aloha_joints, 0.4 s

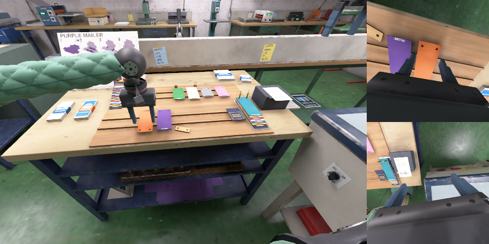R joints 0 113 14 91 114 -102 7, 598 -718 309, 0 0 -100, 0 -100 0, 110. L joints 94 35 -85 123 97 -94 -99, 592 23 49, 0 0 -100, 13 99 0, 59. Torso joints 472. Camera 141 -24 401, 74 -18 -65, -24 -97 0
[1.645, 0.610, -1.483, 2.146, 1.685, -1.645, -1.735, 0.54, 0.008, 1.967, 0.245, 1.595, 1.982, -1.788, 0.119, 1.00, 0.472]

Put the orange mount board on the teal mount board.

[1.645, 0.611, -1.482, 2.156, 1.689, -1.645, -1.724, 0.60, 0.006, 1.966, 0.245, 1.596, 1.981, -1.787, 0.120, 1.00, 0.473]
